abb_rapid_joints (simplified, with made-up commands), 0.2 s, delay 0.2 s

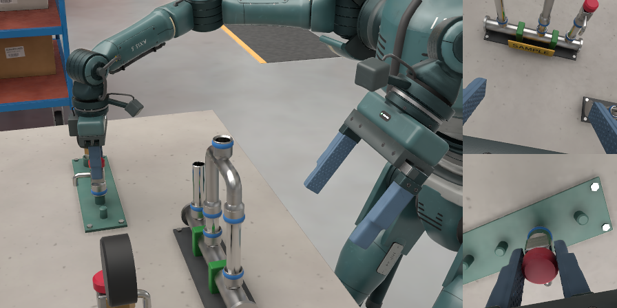R joints 90 45 -104 63 -83 77 42, 566 -365 84, 0 0 -100, 41 91 0, 31. L joints 118 67 -102 107 -91 68 -153, 531 300 316, 57 -15 -80, -26 -97 0, 110. Torso joints 387. Base. Camera 954 764 669, -48 -77 -43, -85 52 1
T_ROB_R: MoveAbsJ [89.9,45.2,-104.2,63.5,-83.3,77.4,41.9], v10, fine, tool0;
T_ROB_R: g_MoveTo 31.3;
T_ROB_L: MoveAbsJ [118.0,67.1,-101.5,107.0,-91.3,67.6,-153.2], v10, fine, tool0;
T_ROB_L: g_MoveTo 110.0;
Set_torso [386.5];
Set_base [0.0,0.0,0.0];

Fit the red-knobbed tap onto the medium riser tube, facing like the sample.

T_ROB_R: MoveAbsJ [93.3,46.4,-103.3,66.1,-83.2,81.2,40.1], v200, fine, tool0;
T_ROB_R: g_MoveTo 0.0;
Set_base [-0.1,0.0,0.0];
